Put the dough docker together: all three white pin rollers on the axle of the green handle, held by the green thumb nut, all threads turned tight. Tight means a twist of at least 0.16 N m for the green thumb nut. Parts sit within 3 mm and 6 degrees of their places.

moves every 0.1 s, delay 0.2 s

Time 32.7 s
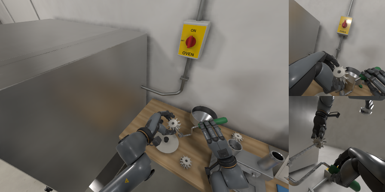C539 R568611330484486598452415480019t517525624i525560624m506560625r486560621e566627207 L532610330583552521507527404043t517484623i527420625m506430624r486457556e434627239

L501502500
hold
Lt504484498
L500500500
L502505501
L506510502
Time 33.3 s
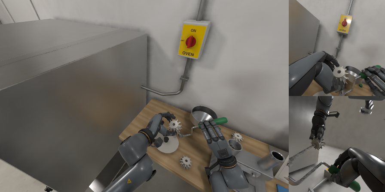C539 R568611330484486598452415480019t517525624i525560624m506560625r486560621e566627207 L533611330583552521507527404043t517484623i527420625m506430624r486457556e434627239

L509517503
L512521503e508501498
L513524504e506501502
L513524504t502484498m500499501e505501505
L512523504e504501506
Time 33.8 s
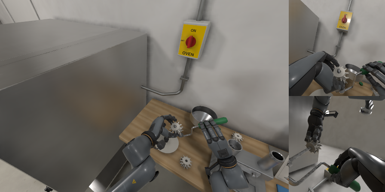C539 R568611330484486598452415480019t517525624i525560624m506560625r486560621e566627207 L536618331583552521507527404043t518484624i527420625m506430624r486457556e437627238

L511520504e504501506
Ri499483493 L509515503501500500500e503500505
L506511501t502488498i499511498e502500503
L503506500t501496500i500504500
Lt500501500i500499500
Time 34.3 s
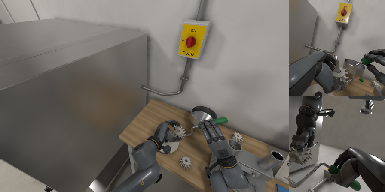C539 R568611330484486598452415480019t516525624i525560624m506560625r486561621e566627207 L542629333583552521507528404043t517484624i527420625m506430624r486457556e439628241

Lt500502500i500499500m500498500
Lt500502500i500499500m500498500
Lt500502500i500498500m500497500
Lt500506500i501495500m500491500r500501502
Lt500512500i501490500m500480500r500501505
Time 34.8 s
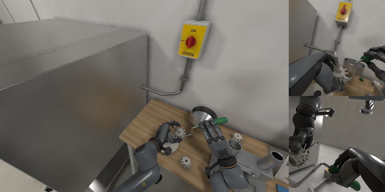C539 R568611330484486598452415480019t517525624i525560624m506560625r486561621e566627207 L543631333583551521507528404047t517486624i527417625m506428624r486457556e440628241

Lt501513500i501492500m500478500r500501505
Lt500506500i500497500m500489500r500501505
Lt500499500i500502500m500499500r500501505
Lt500497500m500504500r500501504
Lr500501503
